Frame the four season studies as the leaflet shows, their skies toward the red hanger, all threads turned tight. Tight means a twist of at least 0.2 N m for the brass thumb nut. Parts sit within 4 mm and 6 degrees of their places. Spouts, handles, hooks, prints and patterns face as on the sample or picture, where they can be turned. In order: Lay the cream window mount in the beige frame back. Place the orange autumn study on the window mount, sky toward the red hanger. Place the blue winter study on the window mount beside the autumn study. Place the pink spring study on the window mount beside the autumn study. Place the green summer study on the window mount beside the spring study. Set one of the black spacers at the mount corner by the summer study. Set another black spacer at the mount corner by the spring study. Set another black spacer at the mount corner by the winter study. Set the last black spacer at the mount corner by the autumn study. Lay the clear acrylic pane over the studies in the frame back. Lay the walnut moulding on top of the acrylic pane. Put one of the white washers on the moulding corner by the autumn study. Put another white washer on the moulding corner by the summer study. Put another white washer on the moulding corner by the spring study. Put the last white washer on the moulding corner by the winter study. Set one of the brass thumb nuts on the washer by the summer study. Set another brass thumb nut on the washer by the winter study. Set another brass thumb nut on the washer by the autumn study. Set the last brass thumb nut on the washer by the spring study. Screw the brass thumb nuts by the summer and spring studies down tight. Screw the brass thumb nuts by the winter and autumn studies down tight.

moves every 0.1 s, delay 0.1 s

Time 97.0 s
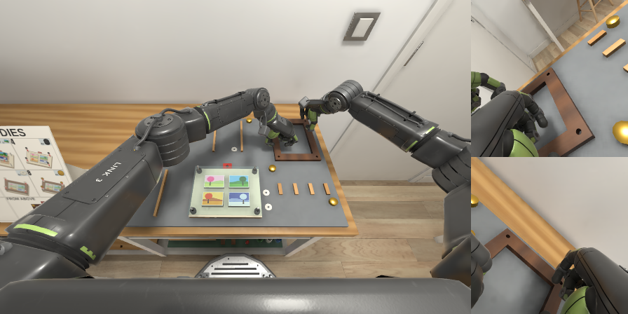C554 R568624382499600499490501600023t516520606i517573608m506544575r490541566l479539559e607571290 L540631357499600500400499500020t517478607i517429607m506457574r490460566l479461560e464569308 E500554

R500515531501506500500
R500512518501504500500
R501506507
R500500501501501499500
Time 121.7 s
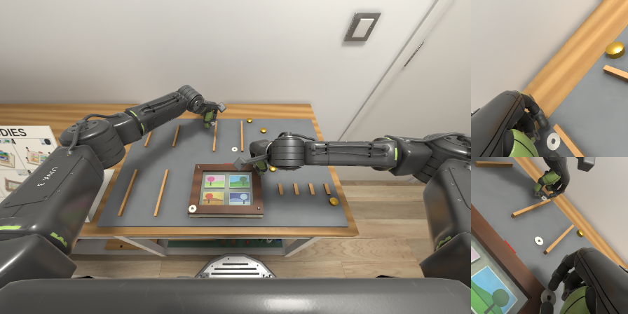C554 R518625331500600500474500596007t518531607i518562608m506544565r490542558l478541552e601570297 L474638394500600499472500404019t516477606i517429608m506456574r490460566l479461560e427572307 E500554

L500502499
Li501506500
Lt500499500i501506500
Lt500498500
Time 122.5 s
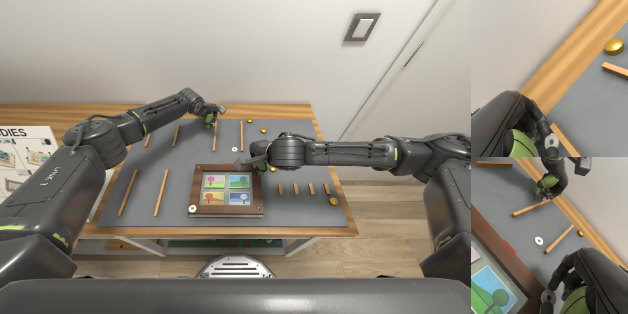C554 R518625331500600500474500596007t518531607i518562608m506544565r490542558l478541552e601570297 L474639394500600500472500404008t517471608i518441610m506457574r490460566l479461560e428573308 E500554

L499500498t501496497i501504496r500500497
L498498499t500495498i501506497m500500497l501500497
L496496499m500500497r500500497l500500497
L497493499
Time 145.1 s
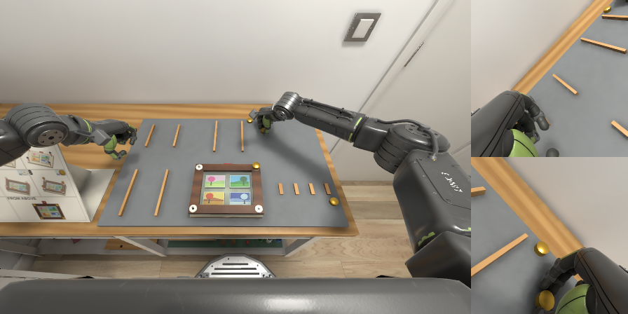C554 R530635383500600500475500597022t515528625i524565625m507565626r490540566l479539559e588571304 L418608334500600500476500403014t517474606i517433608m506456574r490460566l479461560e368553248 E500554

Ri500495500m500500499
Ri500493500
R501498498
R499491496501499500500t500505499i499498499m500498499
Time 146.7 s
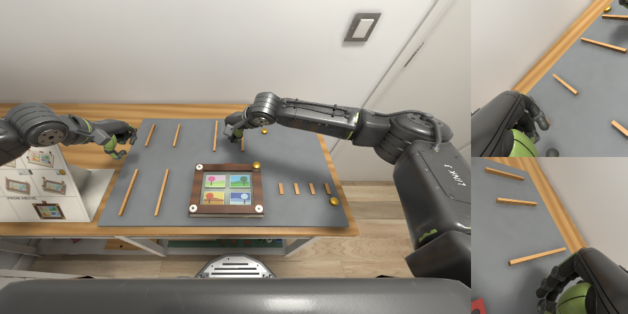C554 R500621357500600501438499579000t515540625i524551625m507553625r490540566l479539560e586566307 L418608334500600500476500403014t517474606i517433608m506456574r490460566l479461560e369553248 E500554

R502499500500500500500t500506498i499497499m499498499r500500499l500500499
R507499504t500500499i500502500m500503500
R514500510500499500500t500489500i501512501m500513501
R525501519500498500500t500481501i501517501m500518501
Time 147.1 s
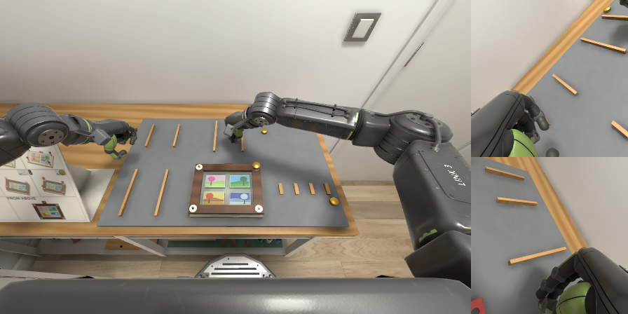C554 R501621358500600500438500578000t515542624i524551625m506552625r490540566l479539559e586566307 L418608334500600500476500403014t517474606i517433608m506456574r490460566l479461560e368553248 E500554

R533502525500497500500t500482500i500519500m500517500r500500501l500500501
R539503530500496501500
R541504532500496501500
R540506531500497500500t500498500i499502500
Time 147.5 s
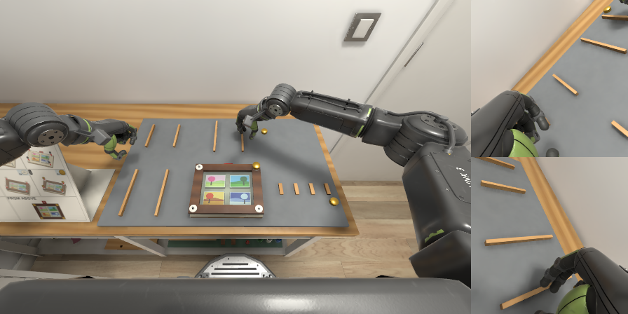C554 R514622368500600500435500576032t515523624i524570626m506571625r490540566l478539560e591566304 L418608334500600500476500403014t517474606i517433608m506456574r490460566l479461560e368553248 E500554

R536506529500497500500
R528507522500497500500
R519508514
R510505506
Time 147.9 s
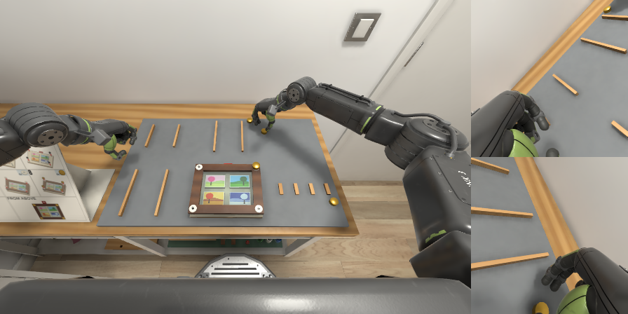C554 R529625380499600499431500573036t515521624i523572626m506572625r490540566l478539560e591568304 L418608334500600500476500403014t517474606i517433608m506456574r490460566l479461560e368553248 E500554

R504501501501499500500
R501499499
hold
R501500499
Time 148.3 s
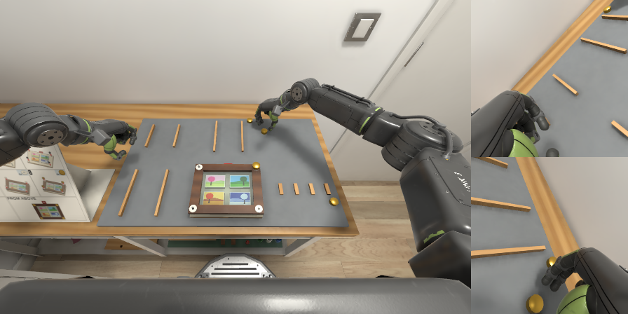C554 R531627382500600500430500572036t515521624i523572626m506572625r490540566l478539560e591569304 L418608334500600500476500403014t517474606i517433608m506456574r490460566l479461560e368553248 E500554

R501506499
R502514499
R502516498e496506501
R501514498t500505500i500495500m500495500e496504501
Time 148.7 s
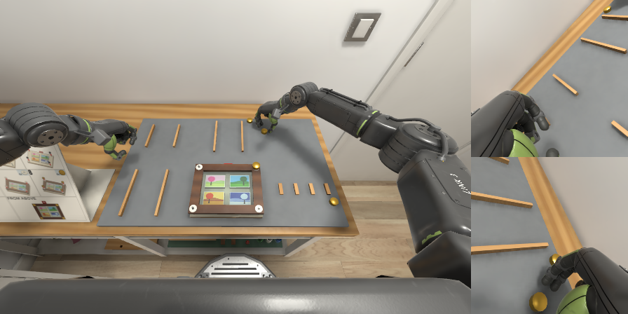C554 R531631382500600500430500572036t515521624i523572626m506572625r490540566l478539560e590571303 L418608334500600500476500403014t517474606i517433608m506456574r490460566l479461560e368553248 E500554

R500508499i500494500
R500504499t500505500i500494500m500495500
Rt500504500i500494500m500495500
Rt500504500i500494500m500495500
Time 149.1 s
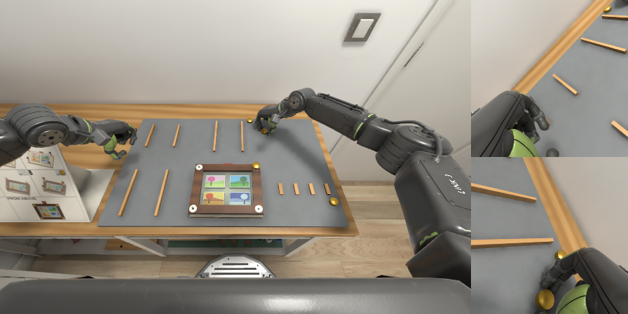C554 R531635382500600500430500572025t515526624i523566626m506567625r490540566l478539560e589572303 L418608334500600500476500403014t517474606i517433608m506456574r490460566l479461560e368553248 E500554

Rt500504500i500494500m500495500
Rt500499500i500498500m500499500
Rt500506499i500497499m500498499r500500499l500500499
Rt501512497i499495498m500496498r500500497l501500497
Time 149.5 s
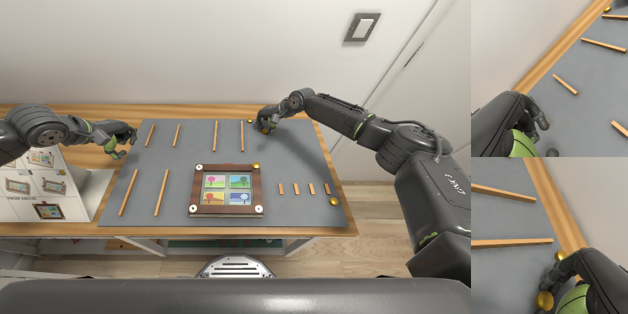C554 R531635382500600500430500572022t515526625i524562626m506564626r490540566l478539560e589572304 L418608334500600500476500403014t517474606i517433608m506456574r490460566l479461560e368553248 E500554

Rt501512497i499496498
R501498499t501511497i499494498m500494498r500500497
R501491497500498500500r500500497l501501497
R500483494500495500500r500500497
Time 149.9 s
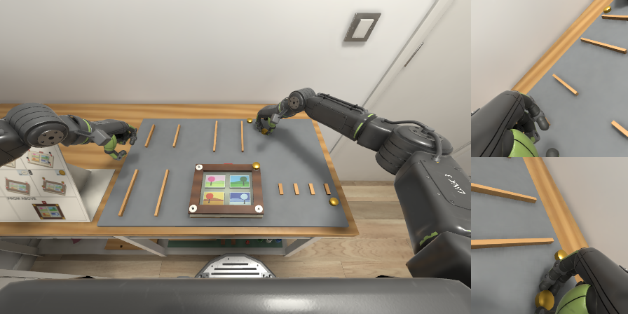C554 R531634382500600500430500572019t515529624i524562625m507564625r490540563l479539557e589572303 L418608334500600500476500403014t517474606i517433608m506456574r490460566l479461560e368553248 E500554

R499477484500491500500r500500497
R498475473500486500500t501512497r500500497l500500498
R496476465500483500500t501513497m499494498l500500498
R495480459499481500500t502515496i499493498m499493497r500501497l500500498
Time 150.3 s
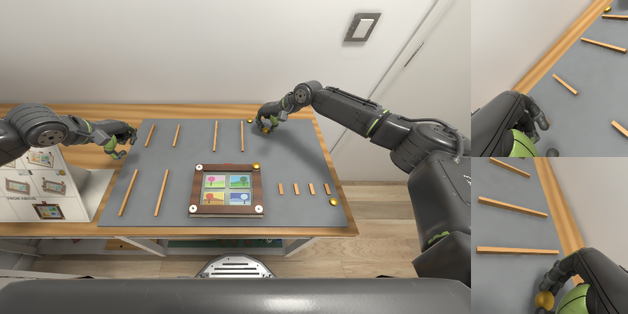C554 R530625374500600500420500559019t515528624i524561625m507563625r491540560l479540554e594569302 L418608334500600500476500403014t517474606i517433608m506456574r490460566l479461560e368553248 E500554

R495484456499481500500l500501498e519494489
R494486455499481501500m500492497e517496489
R494488454499481501500r499501499e515498489
R494490453499481501500l500501499e513498490
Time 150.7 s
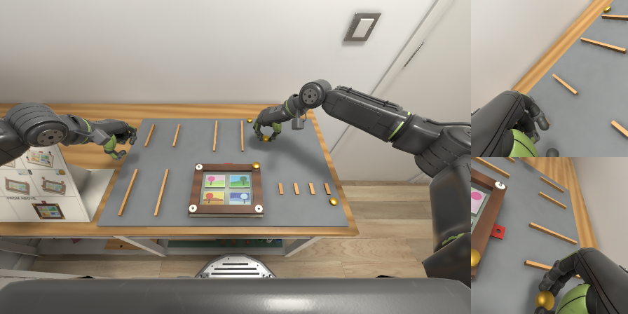C554 R527619356500600500406500535018t515529624i524561625m506563625r491541557l479541552e603567297 L418608334500600500476500403014t517474606i517433608m506456574r490460566l479461560e368553248 E500554

R494492453499481500500e511499491
R494493454499481500500r500501499e510498492
R494493453499481500500
R494494453499481500500
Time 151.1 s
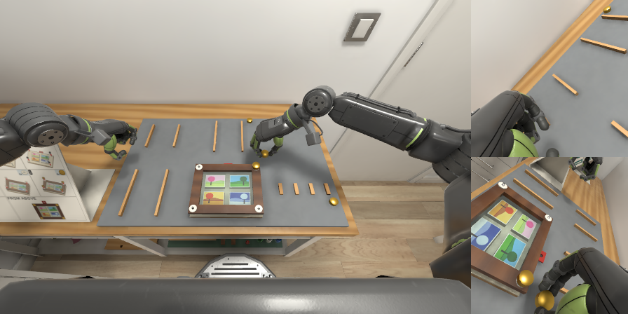C554 R525615336500600500400500508018t515529624i524561625m507563625r490542556l478542551e608565293 L418608334500600500476500403014t517474606i517433608m506456574r490460566l479461560e368553248 E500554

R494495453500481501500
R494497453500481501500
R494499454499481500500
R494500454499482500500e501501499
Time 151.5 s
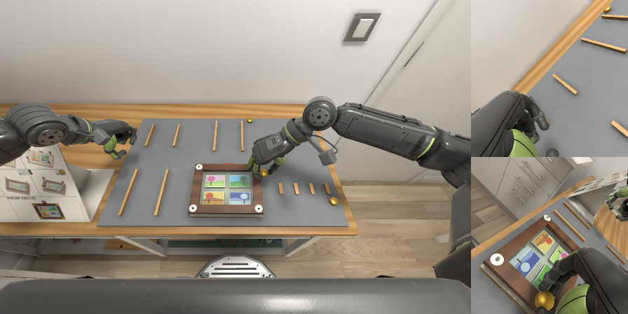C554 R522614317500600501402500479018t515529624i524561625m507563625r490542556l478542551e611566290 L418608334500600500476500403014t517474606i517433608m506456574r490460566l479461560e368553248 E500554

R495503456499482500500e499500501
R496506460500483500500
R496509470500487500500
R498510481499491501500
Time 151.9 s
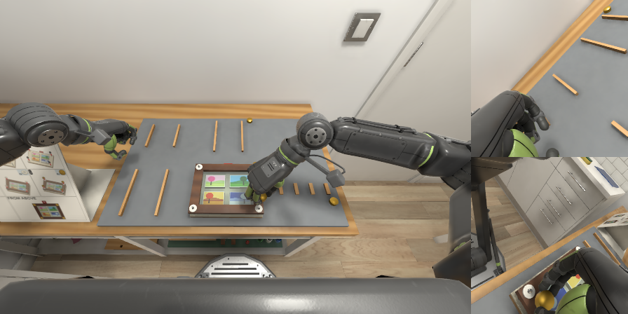C554 R519617299500600501411501455018t515529624i524561625m507563625r490542556l478542551e611567290 L418608334500600500476500403014t517474606i517433608m506456574r490460566l479461560e368553249 E500554

R500507491499495500500
hold
hold
R500499499
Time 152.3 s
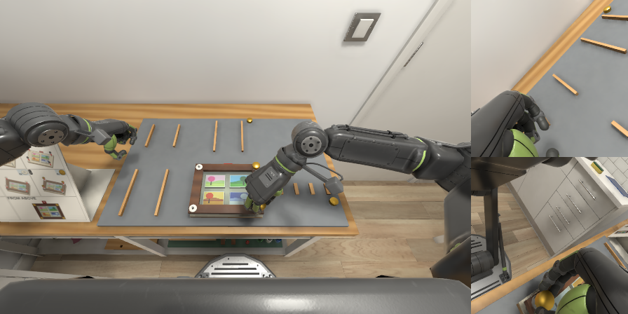C554 R519619296500600500414500450018t515529624i524561625m507563625r490542556l478542551e609569290 L418608334500600500476500403014t517474606i517433608m506456574r490460566l479461560e368553249 E500554

hold
R500500499500500499500
R499501499501500497500
R498501500501500496500
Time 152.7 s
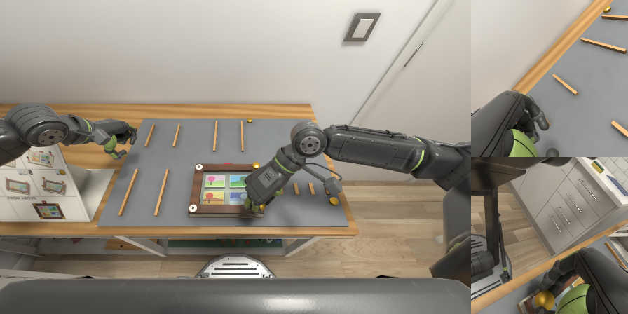C554 R518619296502600500414501450018t515529624i524561625m507563625r490542556l478542551e609569291 L418608334500600500476500403014t517474606i517433608m506456574r490460566l479461560e368553249 E500554

R498500499501500497500
R499500499501500498500
R500499499500500499500
hold
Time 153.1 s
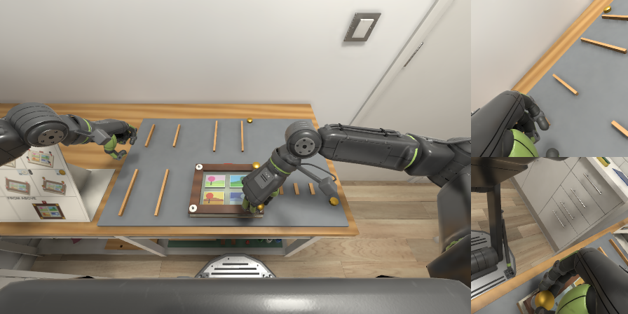C554 R518620296506600501414506450018t515529624i524561625m507563625r490542556l478542551e607569293 L418608334500600500476500403014t517474606i517433608m506456574r490460566l479461560e368553248 E500554

R501499499
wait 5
R502500498
R502501498
R501502499
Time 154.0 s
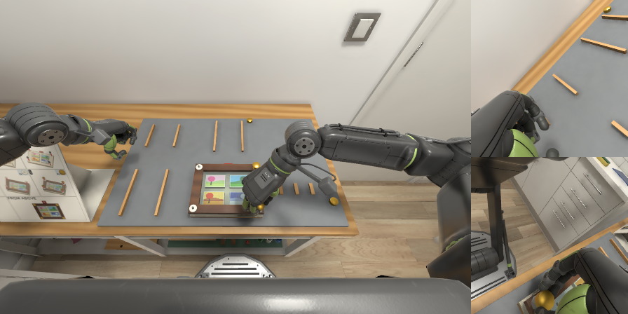C554 R518620296506600501414506450018t515529624i524561625m507563625r490542556l478542551e607569293 L418608334500600500476500403014t517474606i517433608m506456574r490460566l479461560e368553248 E500554

R500502499
R500503499
R501503499
R501503499
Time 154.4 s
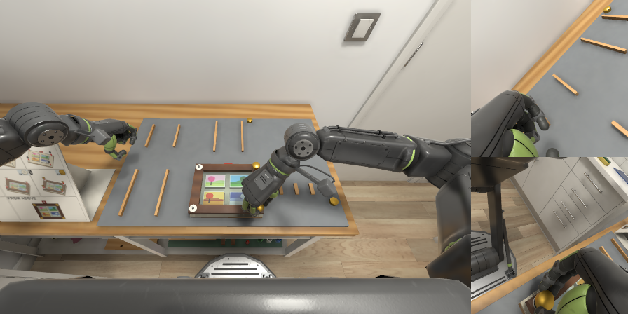C554 R518622296506600500414506450018t515529624i524561625m507563625r490542556l478542551e607570293 L418608334500600500476500403014t517474606i517433608m506456574r490460566l479461560e368553248 E500554

R501503499500501500500
R501502499500508500500
R501500499500516500500
R501499499500519500500
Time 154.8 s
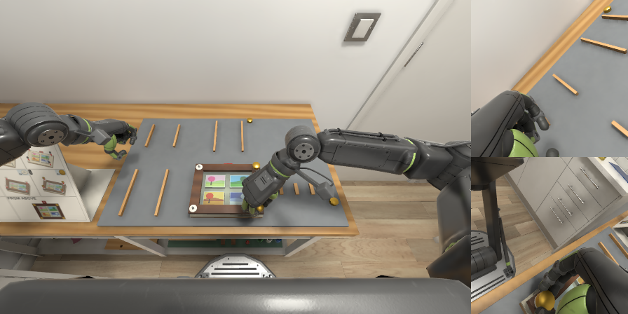C554 R518623296506600500410506457018t515529624i524561625m507563625r490542556l478542551e607570292 L418608334500600500476500403014t517474606i517433608m506456574r490460566l479461560e368553248 E500554

R501499499501520500500
R501500499501520500500
R501500500500520500500
R501499500500520500500
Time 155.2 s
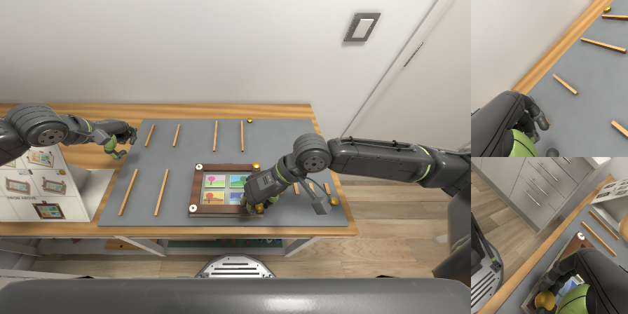C554 R518623296506600499401506485018t515529624i524561625m507563625r490542556l478542551e611570288 L418608334500600500476500403014t517474606i517433608m506456574r490460566l479461560e368553249 E500554

R501499500500519500500t501512497i499495499m500495498r500501500
R501500500500520500500t500504499i500498499m500498499
R501499500500519500500t500499500i500501500m500501500r500499500
R502493499501511500500t500497500i500503500m500503500r500499500
